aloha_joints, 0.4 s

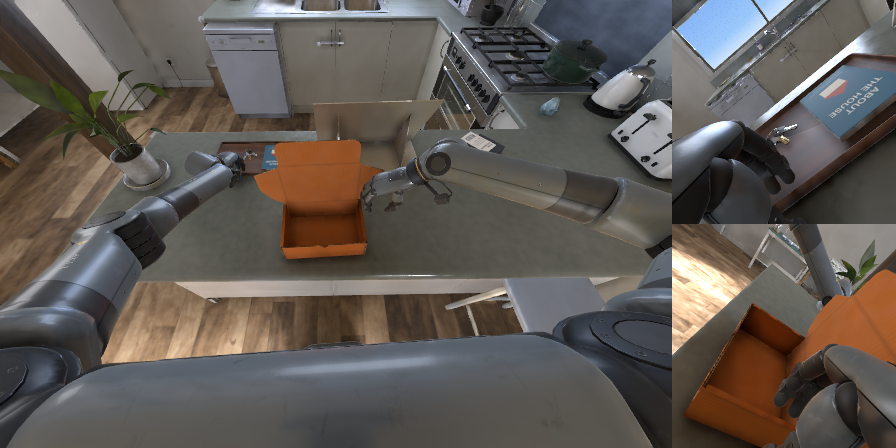R joints 41 75 -54 119 100 -46 -38, 493 -151 141, 2 8 -100, 20 98 8, 35, tips 17 21 123, 26 73 125, 6 73 125, -15 74 121. L joints 52 36 -66 40 55 -17 27, 781 330 22, 20 -1 -98, -98 5 -20, 33, tips 17 -22 123, 26 -72 125, 6 -72 125, -15 -72 121. Torso joints 809. Base. Head -4 57. Camera 118 -5 650, 54 -4 -84, -7 -100 0
[0.905, 0.632, -1.152, 0.697, 0.958, -0.298, 0.474, 0.34, 0.017, -0.022, 0.123, 0.026, -0.072, 0.125, 0.006, -0.072, 0.125, -0.015, -0.072, 0.121, 0.722, 1.305, -0.943, 2.070, 1.753, -0.795, -0.666, 0.37, 0.017, 0.021, 0.123, 0.026, 0.073, 0.125, 0.006, 0.073, 0.125, -0.015, 0.074, 0.121, 0.809, 0.000, 0.000, 0.000, -0.065, 1.000]

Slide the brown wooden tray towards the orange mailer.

[0.906, 0.628, -1.152, 0.691, 0.959, -0.295, 0.472, 0.18, 0.017, -0.029, 0.123, 0.024, -0.060, 0.125, 0.006, -0.063, 0.125, -0.014, -0.062, 0.121, 0.722, 1.305, -0.943, 2.070, 1.754, -0.796, -0.665, 0.37, 0.017, 0.020, 0.124, 0.026, 0.073, 0.125, 0.006, 0.073, 0.125, -0.015, 0.073, 0.120, 0.809, 0.000, 0.000, 0.000, -0.065, 1.000]
